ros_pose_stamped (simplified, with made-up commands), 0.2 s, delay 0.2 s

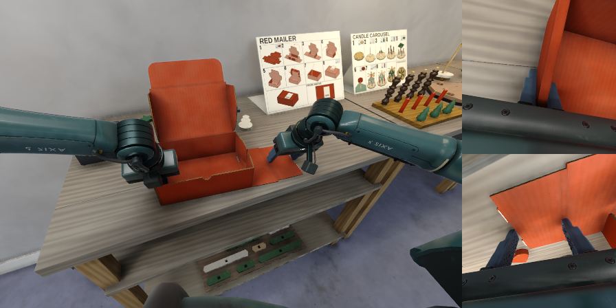R 499 -298 18, 45 6 -89, 3 100 8, 70. L 503 56 20, 42 -1 -91, -2 -100 0, 9. Base. Camera 108 -24 407, 74 -21 -64, -28 -96 0
right_pose: {position: {x: 0.4992, y: -0.2980, z: 0.0183}, orientation: {x: 0.024, y: 0.972, z: 0.034, w: 0.233}}
right_gripper: {position: 0.0702}
left_pose: {position: {x: 0.5027, y: 0.0560, z: 0.0198}, orientation: {x: 0.977, y: -0.008, z: 0.214, w: 0.003}}
left_gripper: {position: 0.0094}
base: {forward: 0.0000, left: 0.0000, turn_left: 0.000}

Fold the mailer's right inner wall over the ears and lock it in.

right_pose: {position: {x: 0.5019, y: -0.2905, z: 0.0277}, orientation: {x: 0.015, y: 0.973, z: -0.010, w: 0.232}}
right_gripper: {position: 0.0452}
left_pose: {position: {x: 0.5056, y: 0.0560, z: 0.0088}, orientation: {x: 0.975, y: -0.008, z: 0.221, w: 0.004}}
left_gripper: {position: 0.0089}
